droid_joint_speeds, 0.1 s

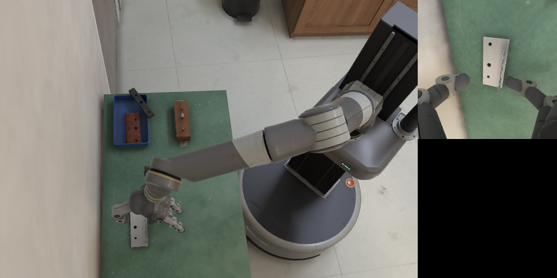R joints -3 47 -39 81 25 54 162, 737 -258 904, 29 -11 -95, -70 65 -29, 56, tips 0 -41 163, 30 124 157, 0 39 166, -30 124 157. Torso joints 686. Base. Camera 962 74 2207, -39 -25 -89, -67 74 8

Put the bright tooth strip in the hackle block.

[0.17, 0.23, 0.01, -0.50, -0.32, 0.72, -0.04, 0.63, 0.000, 0.000, 0.000, 0.000, 0.000, 0.000, 0.000, 0.000, 0.000, 0.000, 0.000, 0.000, 0.000, 0.000, 0.000, 0.00]
